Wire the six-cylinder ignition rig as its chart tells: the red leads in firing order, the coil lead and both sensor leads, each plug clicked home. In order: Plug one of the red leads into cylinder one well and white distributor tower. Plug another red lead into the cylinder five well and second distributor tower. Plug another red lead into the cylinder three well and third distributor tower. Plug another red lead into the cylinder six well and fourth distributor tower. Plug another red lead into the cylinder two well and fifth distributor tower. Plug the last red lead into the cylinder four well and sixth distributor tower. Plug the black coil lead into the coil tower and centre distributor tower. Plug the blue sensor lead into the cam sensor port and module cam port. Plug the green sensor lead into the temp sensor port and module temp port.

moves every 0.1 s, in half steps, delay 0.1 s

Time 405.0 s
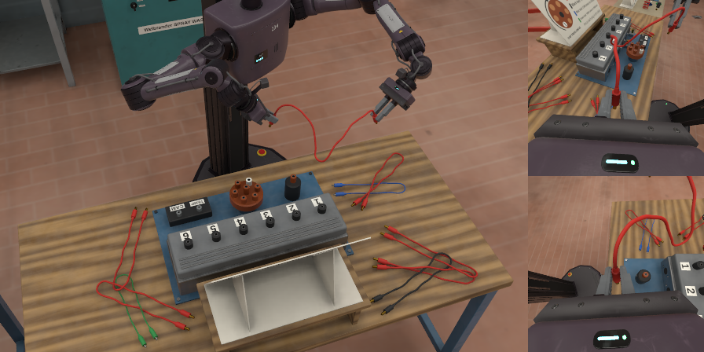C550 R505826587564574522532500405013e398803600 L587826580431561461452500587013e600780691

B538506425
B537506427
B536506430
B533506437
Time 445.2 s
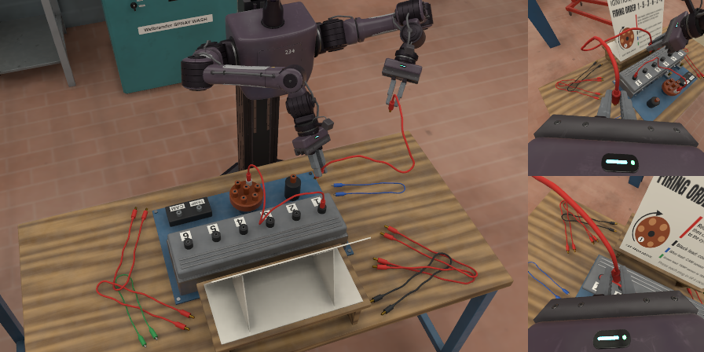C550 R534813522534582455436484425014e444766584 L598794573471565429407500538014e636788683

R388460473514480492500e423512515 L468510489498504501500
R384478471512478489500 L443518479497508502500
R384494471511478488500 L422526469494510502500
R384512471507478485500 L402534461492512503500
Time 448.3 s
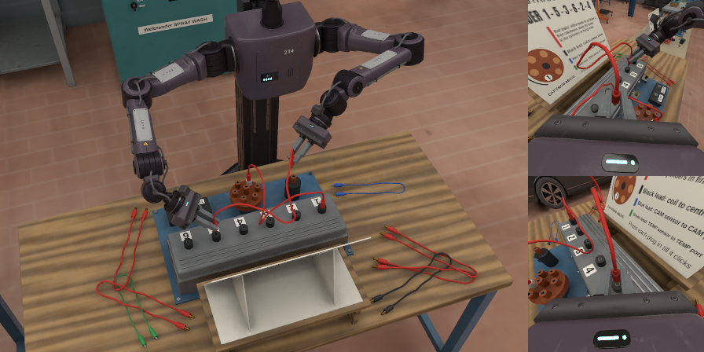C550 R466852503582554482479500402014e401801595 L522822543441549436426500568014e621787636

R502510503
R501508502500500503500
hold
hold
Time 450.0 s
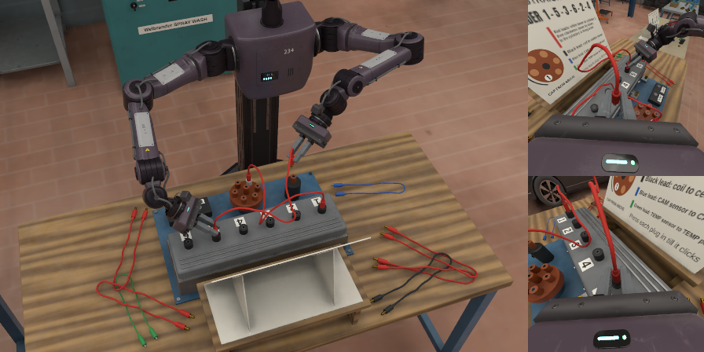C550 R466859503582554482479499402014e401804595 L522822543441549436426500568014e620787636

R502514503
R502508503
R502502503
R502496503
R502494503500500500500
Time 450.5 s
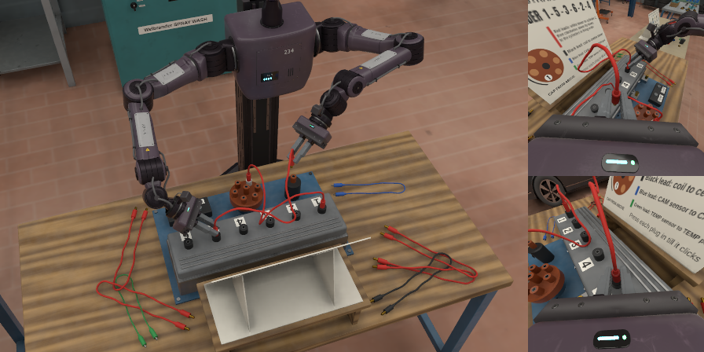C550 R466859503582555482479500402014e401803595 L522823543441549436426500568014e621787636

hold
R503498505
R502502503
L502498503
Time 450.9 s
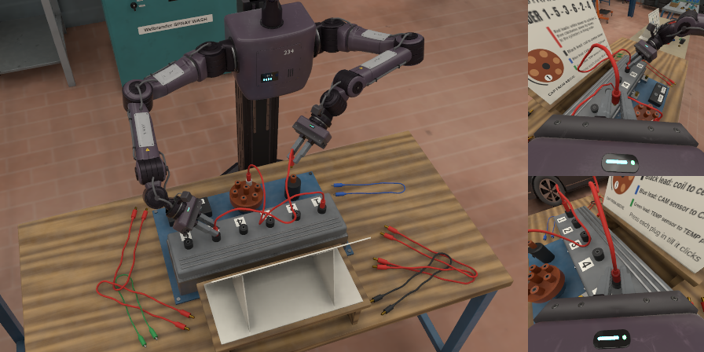C550 R466859503582555482479500402014e401804595 L522822543441549436426500568014e621787636

R502502503
hold
hold
R501498502
hold
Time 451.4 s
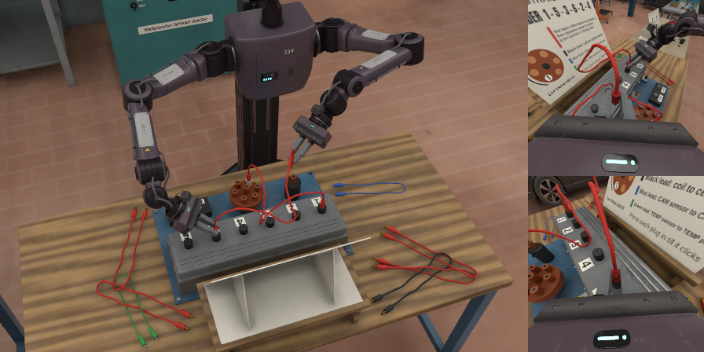C550 R466859503582555482479500402014e401804595 L522822543441549436426500568014e621787636

hold
hold
R502498503498500501514
R502498503498500501509
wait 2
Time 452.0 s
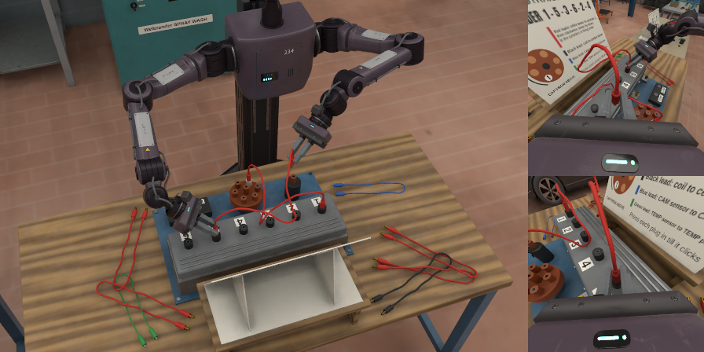C550 R466859503581555482479500402020e401803595 L522822543441549436426500568014e621787636

hold
hold
hold
R496496505
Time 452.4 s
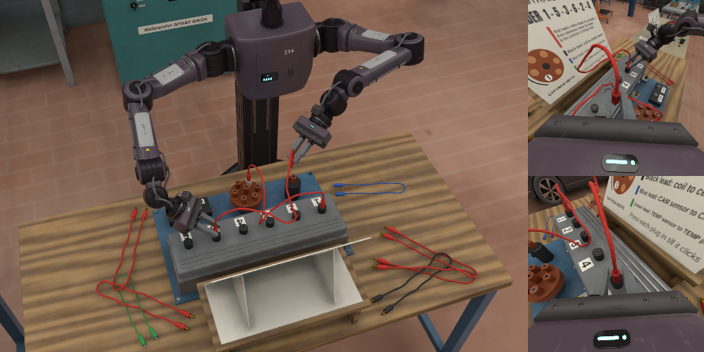C550 R466859503582555482479499402023e401803595 L522822543441549436426500568014e621787636

R492492506502500499500
R481478508
R471466511
R460444513497500500500
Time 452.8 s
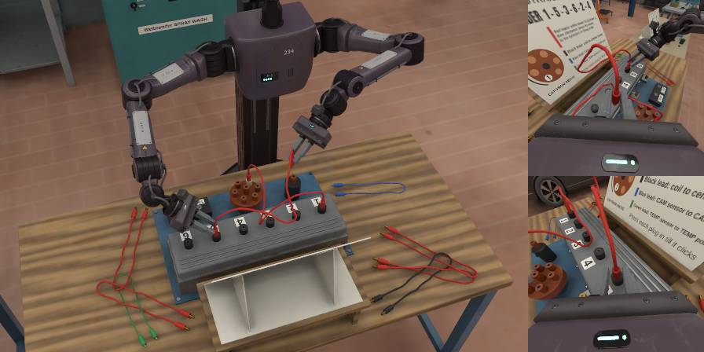C550 R461855504582555482479500402023e400802597 L522822543441549436426500568014e621787636

R453426513
R449410514
R451396514 L502498503
R451388514 L508494511502498499500
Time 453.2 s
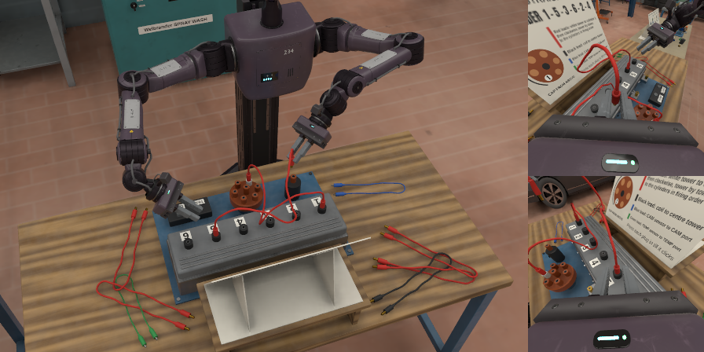C550 R450836506582554482478499402023e398796599 L522822543441549436426500568014e621787636

R451386514501498502500 L513486522505496494500
R456396514e537424484 L526476540514494488500
R463406514e537422494 L536468558521492481500
R469428512e531440495 L539466566527494476500
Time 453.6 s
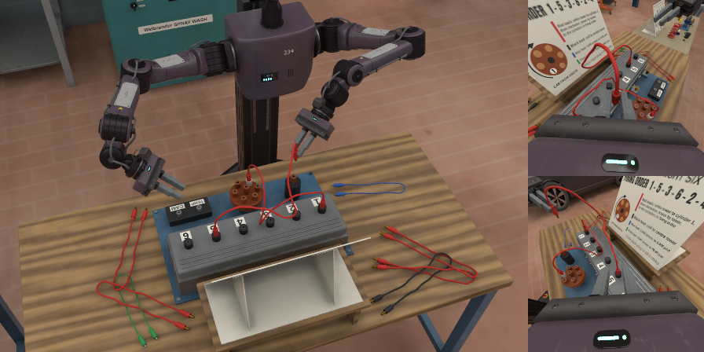C550 R439812509582554482479500402023e403781598 L528817552450563440423501564014e621780641

R480452509e525462494 L535470564529496475500
R492478506500500500500e519482492 L513486547520506483500
R498492501e510496490 L486506529510516493500
L454524518496526508500
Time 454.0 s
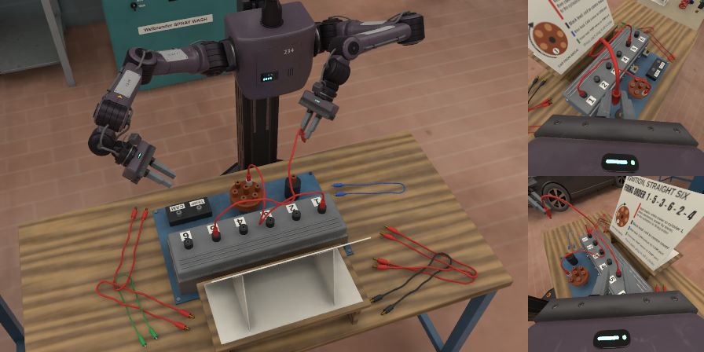C550 R437808509582554482479500402023e406776598 L528816561453574451428500569014e619773642

L427534514483534521500
L418538518478536528500
L421542523476532529500
L436554523481526525500
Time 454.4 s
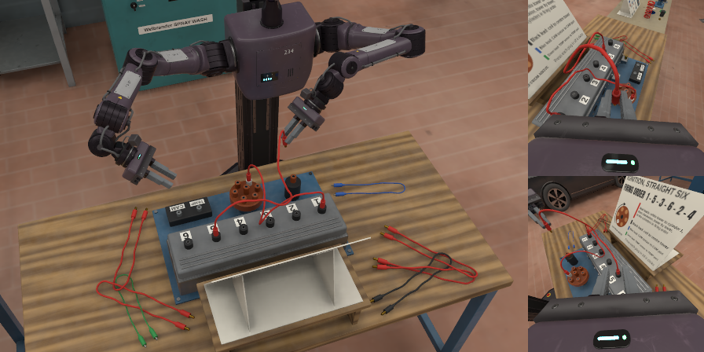C550 R437808509582554482479500402023e406776598 L512824564431558455445500584014e622786639

L454568518488518518500e502558482
L475580510494510509500
L491586504498504504500
L497584502
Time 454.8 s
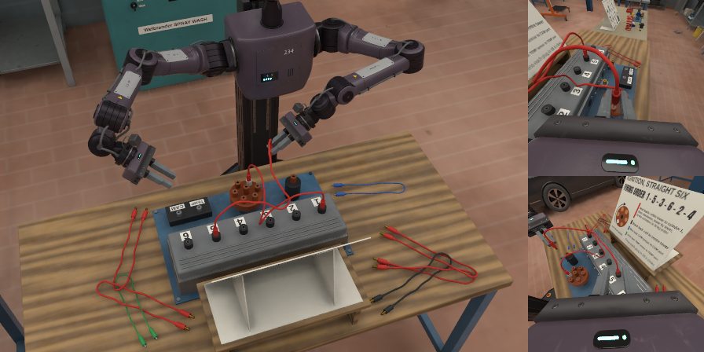C550 R437808509582554482479500402023e406776598 L505841566423549459453500588014e622798635

L500578503
L498566501
L497556500
L493544497
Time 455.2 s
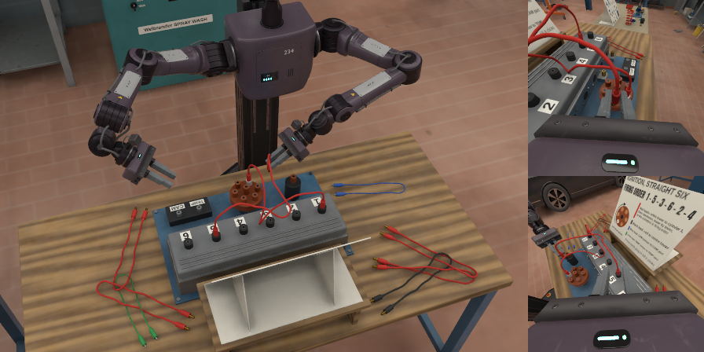C550 R437808509582554482479500402023e406776598 L505856565423549459453500588014e621806633

L487532495
L477520492
L472510488
L472504488e473498472
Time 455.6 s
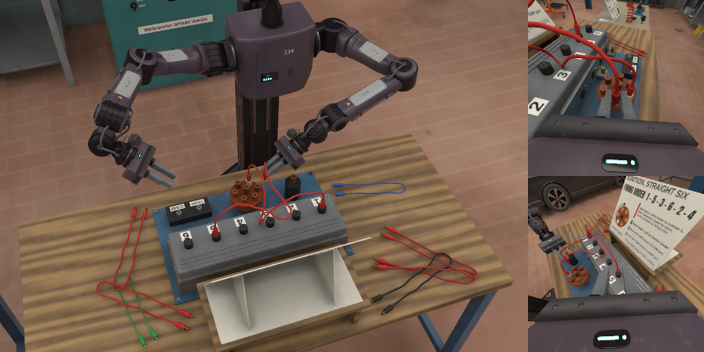C550 R437808509582554482479500402023e406776598 L500862563423549459453500588014e617809629

L476502490
R503498505 L483500493
L489498495
hold
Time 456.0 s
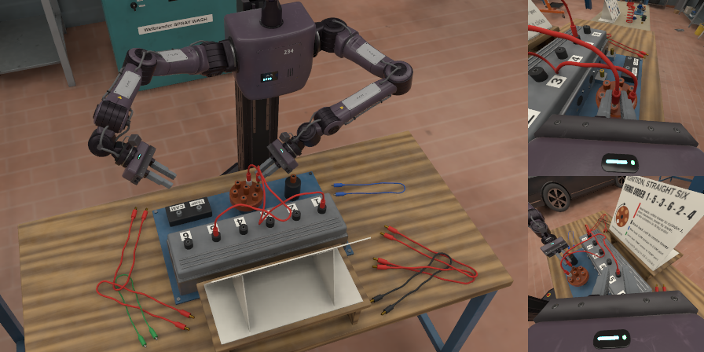C550 R437808509582554482479500402023e406776598 L495862560423549459453500588014e613809625

L501498502
hold
hold
L500498503
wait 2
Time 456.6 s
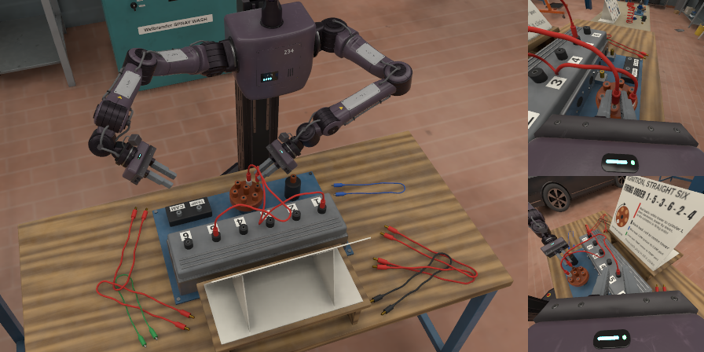C550 R437808509582554482479500402023e406776598 L495862560423549459453500588014e613809625

R503500505
hold
hold
hold
L502502503
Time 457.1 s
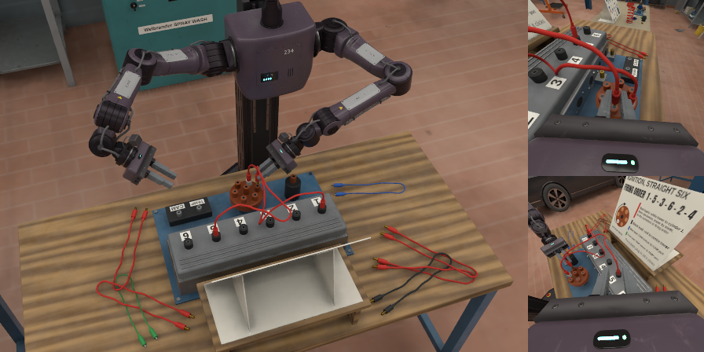C550 R437808509582554482479500402023e406776598 L495862560423549459453500588014e613809625

L502508503
L501514502
L501516502
L501518502
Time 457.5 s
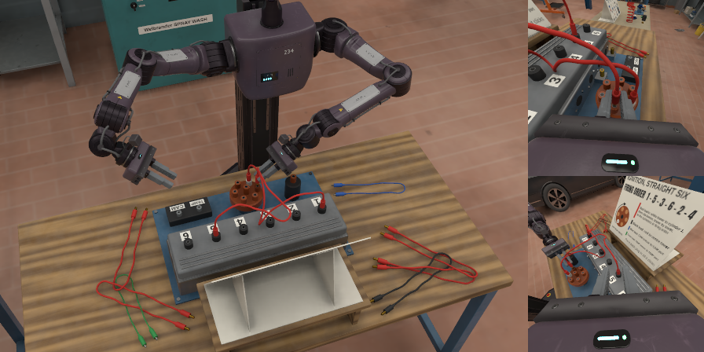C550 R437808509582554482479500402023e406776598 L495866560423549459453500588014e613811625

L502520503
L502524503
L502532503
L501526502
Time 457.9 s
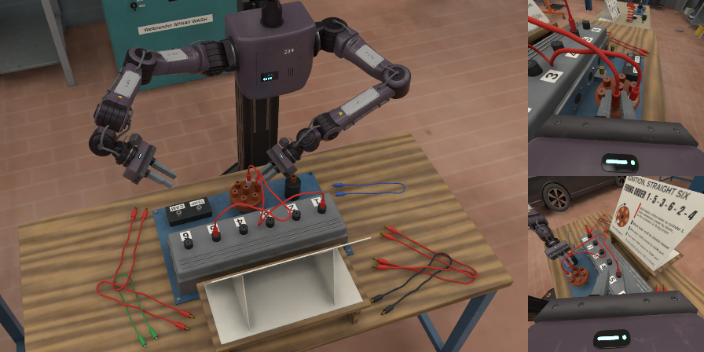C550 R437808509582554482479500402023e406776598 L495868560423548459453500588014e613813625

L501526502
L501520502
L501518502
L501512502
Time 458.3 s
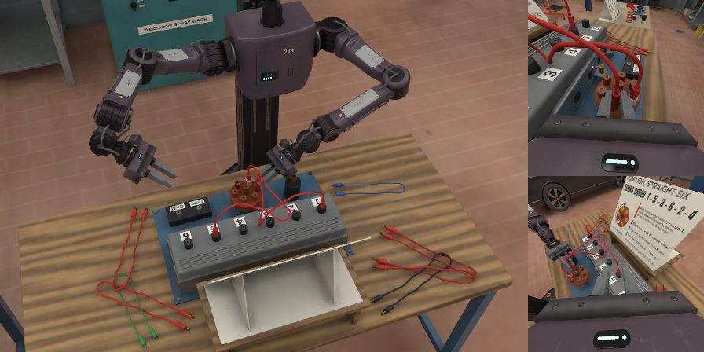C550 R437808510582554482479500402023e406776598 L495869560422548459453500588014e612814625

L501506502
L501500502
L501494502
hold
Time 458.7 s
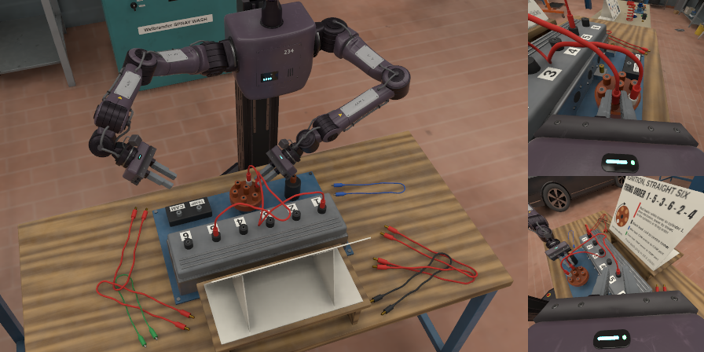C550 R437808509582554482479500402023e406776598 L495869560423549459453500588014e612813624

R502496506
L502496503
L502500503
hold
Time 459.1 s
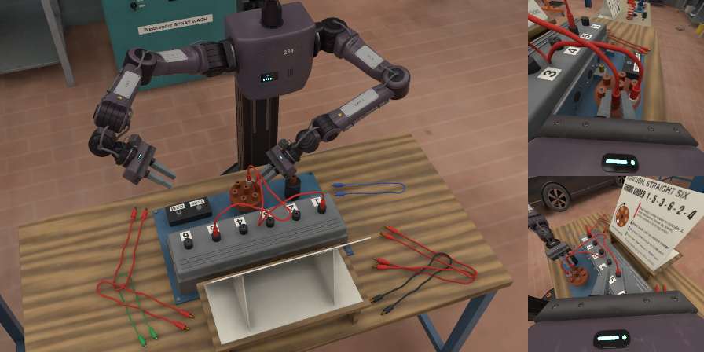C550 R437808509582554482479500402023e406776599 L495869560423549459453500588014e612813624

hold
hold
L501502502
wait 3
L502504503500500500514
L502504503500500500509
hold
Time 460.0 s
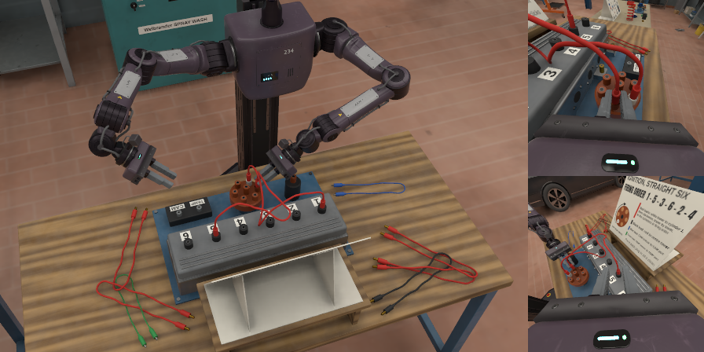C550 R437808509582554482479500402023e406776598 L495869560423549459453500588014e612814625

L501502502
hold
hold
L503494505
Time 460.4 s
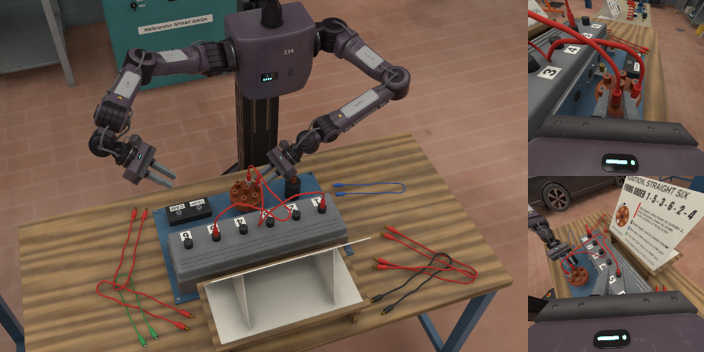C550 R437808509582554482479500402023e406776599 L495870560423549459453500588023e612814625

L509490506
L517484510
L526474516
L538462522
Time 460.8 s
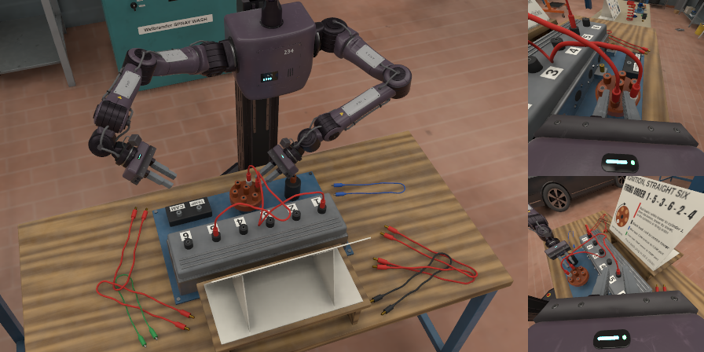C550 R437808509582554482479500402023e406776599 L499867562423549459453500588023e616812627

L546448527
L548436527
L546424527e537456545
L538416522e529454541
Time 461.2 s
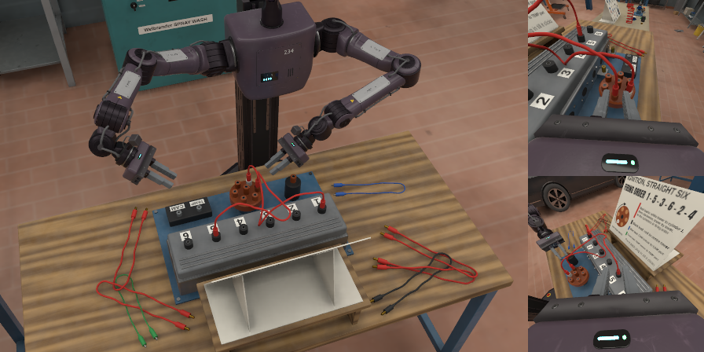C550 R437808509582554482479500402023e406776598 L508855567423549459453500588023e624804637

L529410517e519456533
L525408507502498496500e513454525
L527408501505492494500e503448518
L533412494508488490500
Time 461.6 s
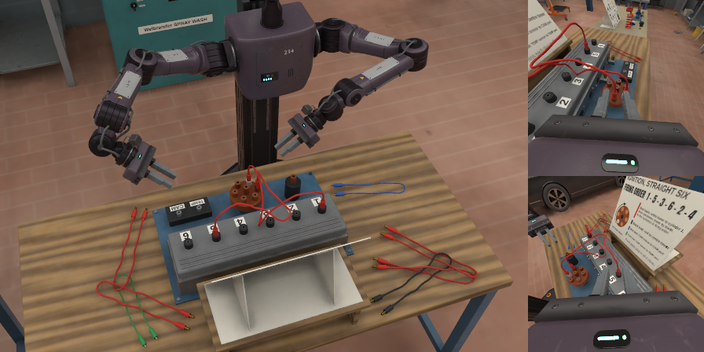C550 R437808509582554482479500402023e406776598 L515833569425551458451500587023e628793644

L540416487510484486500
L538422481511484485500
L528432481510486486500
L515446480506488491500
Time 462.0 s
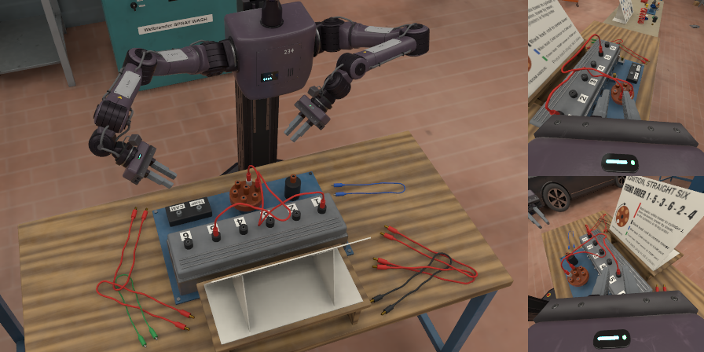C550 R437808509582554482479500402023e406776598 L522818565435561454442499581023e625781645

L503460483504494495500
L499476491500498497500
hold
hold
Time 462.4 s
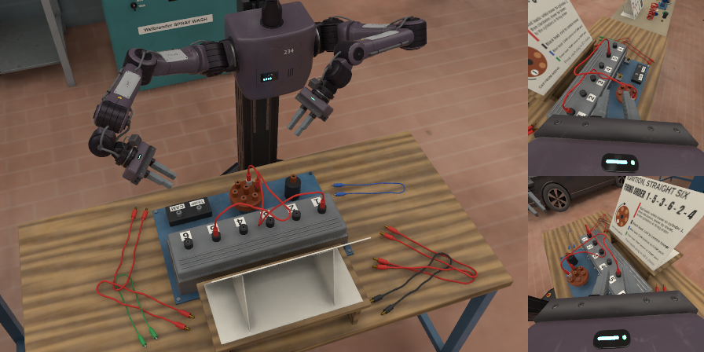C550 R437808509582554482479500402023e406776598 L522811562439564453438499579023e622777643

hold
B502503496
B507511486
B514522471
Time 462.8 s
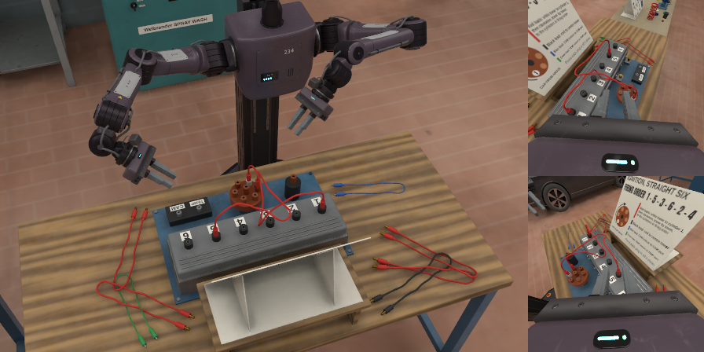C550 R435808510582554481477500403023e407776600 L522811562439564454440500580023e624778641

B521533457
B527542446
B531548438
B534550434
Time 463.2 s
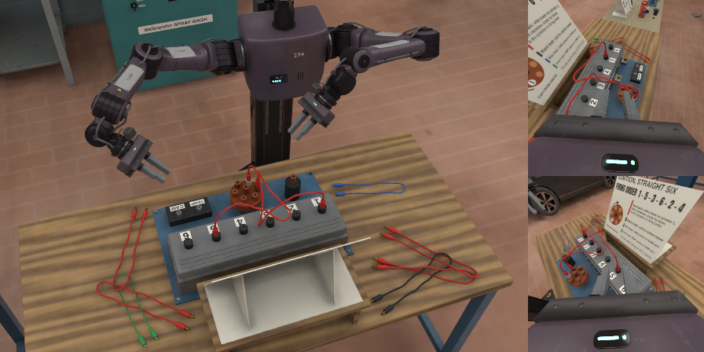C550 R431808516578554470465500406023e415776610 L524811555433564463451500587023e636778617

B534549434
B531546437
B527541444
B522533456
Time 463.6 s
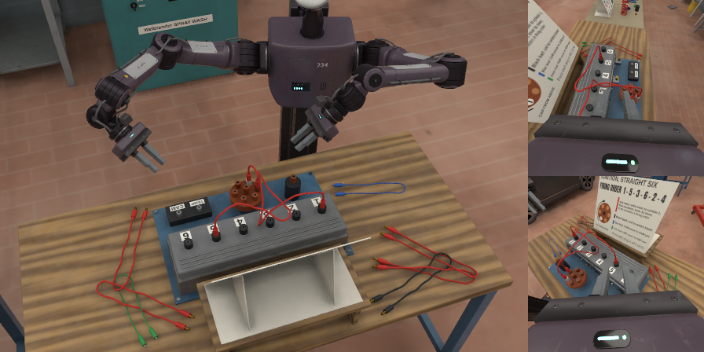C550 R424808525571554455447500415023e427776621 L523811545427564477469499595023e644777585

B515523470
B507512484
hold
hold
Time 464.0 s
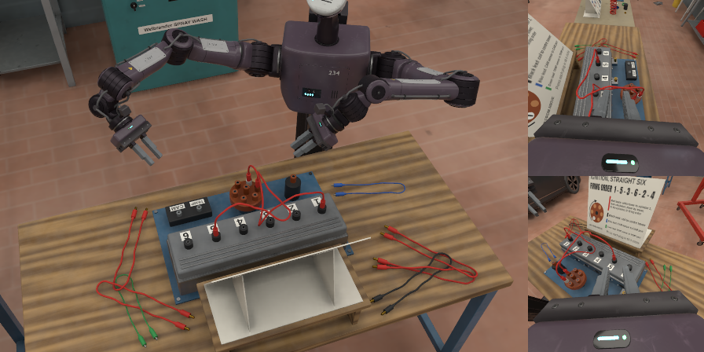C550 R423808529567554450440500420023e431776624 L522811542425564483477499597023e646777575

hold
hold
hold
hold
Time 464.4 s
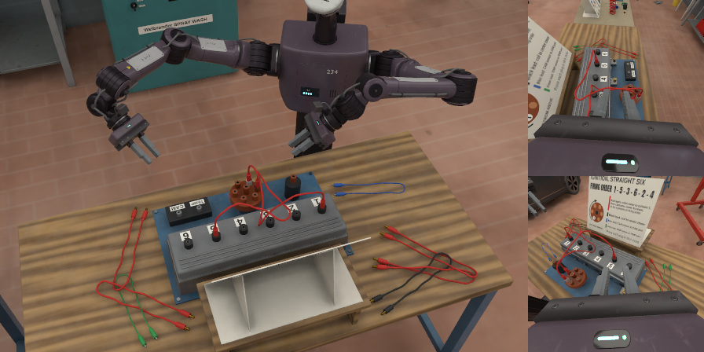C550 R421808530567554450440500420023e431776624 L521811542425564482477500597023e646778575

hold
hold
hold
L504498502500500500511
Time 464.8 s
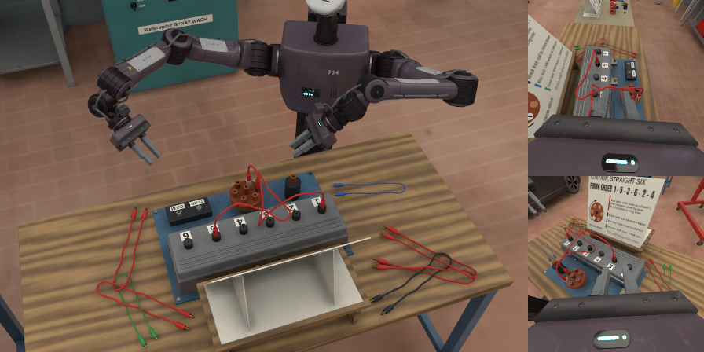C550 R422808530567554450440500420023e431776624 L522811542425564482477500597023e646778575

L514490500506496498500
L528480498515488497500
L545472495524480496500
L563468492533472491500
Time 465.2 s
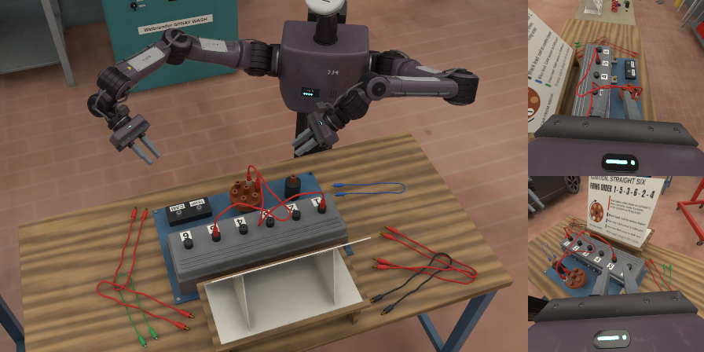C550 R422808529567554450440500420023e431776624 L526808542428567483471492595034e648776577

L578468492544466489500
L588474490548460488500
L592490489550456487500
L592504492551456486500e506484515
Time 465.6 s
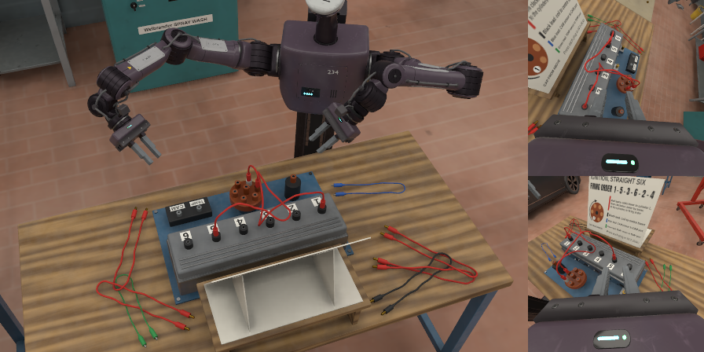C550 R422808530567554450440500420023e431776624 L545802539438578489442464573034e651774581

L591518490550456484500e508476521
L591530490549454486500e509474528
L589546491546452485500e512478528
L589558491546452485500e510482525
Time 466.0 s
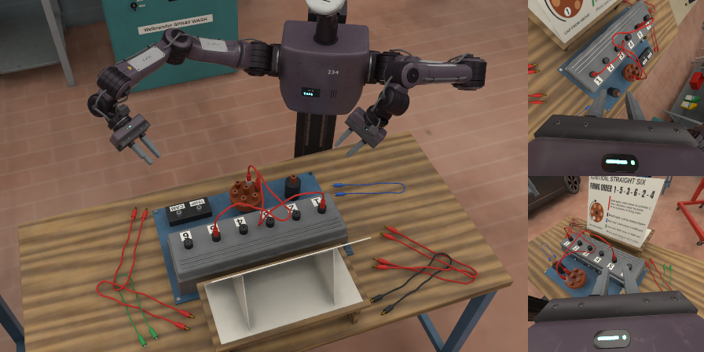C550 R422808530567554450440500420023e431776624 L565809536449586501418451531034e655769587

L589570491544452486500e507488517
L586582491541454486500e508506504
L582592492539456485500e508522490
L578598492539456485500e507532483
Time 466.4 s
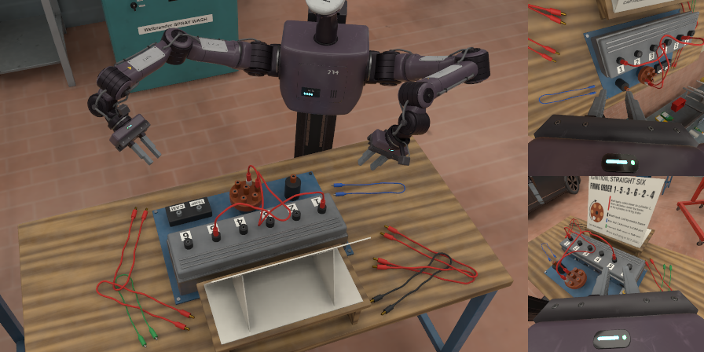C550 R422808530567554450440500420023e431776623 L583827534456589512411458485034e658771589

L574602494535458488500e506536481
L570604495532460487500e503534481
L564606494530462487500
L561608494527464486500
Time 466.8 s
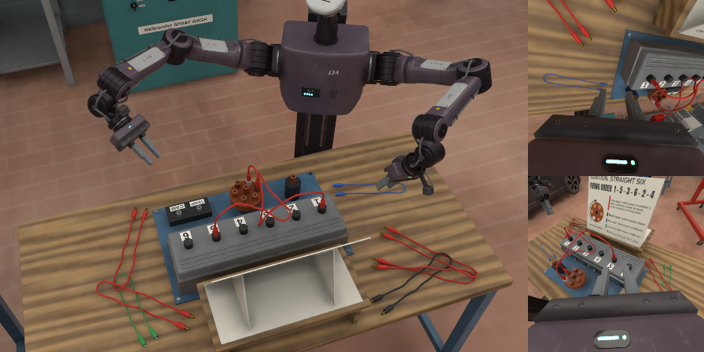C550 R422808529567554450440500420023e431776624 L597847532459589521417473452034e659779586

L560612495525464487500
L555610495524466488500
L547598497520472491500
L537582496514478492500
